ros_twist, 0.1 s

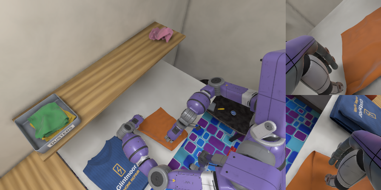R 357 84 860, 5 -13 -99, 13 98 -12, 21, tips 16 32 123, 21 66 125, 4 68 125, -12 69 122. L 590 157 853, 14 -16 -98, -8 98 -17, 28, tips 15 -25 125, 21 -68 125, 4 -68 125, -12 -69 122. Base. Camera 305 451 1826, 36 -42 -83, -76 -65 0

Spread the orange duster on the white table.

right_twist: {linear: {x: 0.070, y: -0.067, z: 0.039}, angular: {x: 0.07, y: 0.04, z: -0.62}}
right_gripper: {position: 0.028}
right_thumb: {thumb_x: 0.000, thumb_y: 0.000, thumb_z: 0.000}
right_index: {index_x: 0.000, index_y: 0.000, index_z: 0.000}
right_middle: {middle_x: 0.000, middle_y: 0.000, middle_z: 0.000}
right_ring: {ring_x: 0.000, ring_y: 0.000, ring_z: 0.000}
left_twist: {linear: {x: -0.010, y: -0.001, z: 0.023}, angular: {x: 0.02, y: 0.08, z: 0.48}}
left_gripper: {position: 0.029}
left_thumb: {thumb_x: 0.000, thumb_y: 0.000, thumb_z: 0.000}
left_index: {index_x: 0.000, index_y: 0.000, index_z: 0.000}
left_middle: {middle_x: 0.000, middle_y: 0.000, middle_z: 0.000}
left_ring: {ring_x: 0.000, ring_y: 0.000, ring_z: 0.000}
cmd_vel: {linear: {x: 0.000, y: 0.000}, angular: {z: 0.00}}
